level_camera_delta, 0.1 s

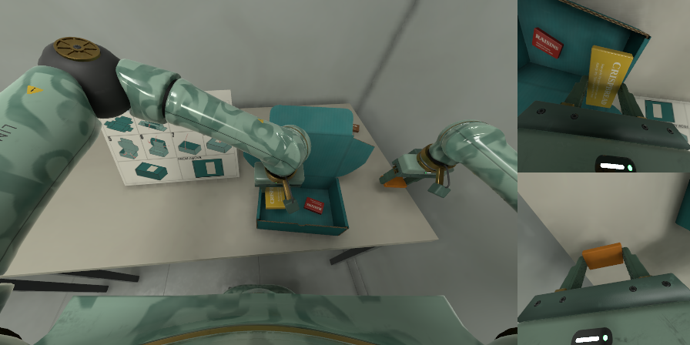R 431 457 295, 1 98 17, -100 0 5, 64. L 46 430 251, 0 98 19, -100 -1 1, 53. Base. Head 0 54. Camera 550, 0 81 58, 100 0 0

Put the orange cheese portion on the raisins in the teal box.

R474491481501500501490 L523543500501499499495 B500500500
